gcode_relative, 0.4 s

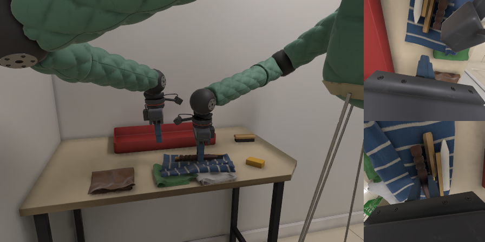R 559 89 35, 9 -5 -99, 80 -59 11, 19. L 662 198 98, -3 -6 -100, -80 59 -1, 0. Base. Camera -55 697 417, 73 -62 -28, -65 -76 0

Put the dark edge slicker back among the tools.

T1 G91 G1 X0.3 Y-0.1 Z-5.5 A0.0 B0.0 C0.2 S0.0
T2 G91 G1 X0.0 Y0.0 Z0.0 A0.0 B0.0 C0.0 S0.4
